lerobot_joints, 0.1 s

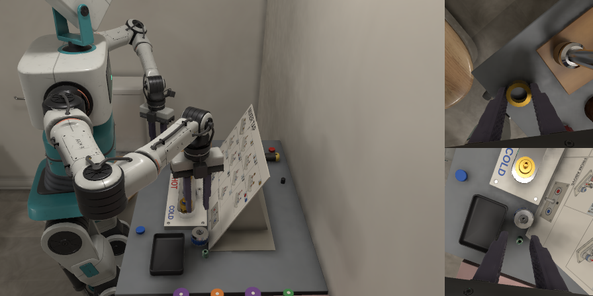R joints 86 76 -86 126 90 -91 -44, 351 -320 149, 0 0 -100, 100 8 0, 36. L joints 90 58 -121 135 -113 69 -48, 286 222 20, -1 0 -100, 77 -64 0, 38. Torso joints 381. Base. Camera 222 -1113 840, 20 82 -53, 98 -22 3
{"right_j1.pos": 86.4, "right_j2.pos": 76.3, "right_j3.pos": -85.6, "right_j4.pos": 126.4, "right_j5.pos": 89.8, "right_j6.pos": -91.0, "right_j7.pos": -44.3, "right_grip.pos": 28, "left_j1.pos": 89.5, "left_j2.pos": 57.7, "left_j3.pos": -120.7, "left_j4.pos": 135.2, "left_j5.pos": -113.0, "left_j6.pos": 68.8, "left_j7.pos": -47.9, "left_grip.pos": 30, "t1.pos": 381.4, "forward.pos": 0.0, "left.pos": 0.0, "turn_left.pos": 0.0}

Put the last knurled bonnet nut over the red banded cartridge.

{"right_j1.pos": 86.4, "right_j2.pos": 76.3, "right_j3.pos": -85.7, "right_j4.pos": 126.3, "right_j5.pos": 89.8, "right_j6.pos": -91.0, "right_j7.pos": -44.4, "right_grip.pos": 28, "left_j1.pos": 90.3, "left_j2.pos": 54.4, "left_j3.pos": -116.7, "left_j4.pos": 135.5, "left_j5.pos": -109.1, "left_j6.pos": 71.6, "left_j7.pos": -36.8, "left_grip.pos": 25, "t1.pos": 381.5, "forward.pos": 0.0, "left.pos": 0.0, "turn_left.pos": 0.0}
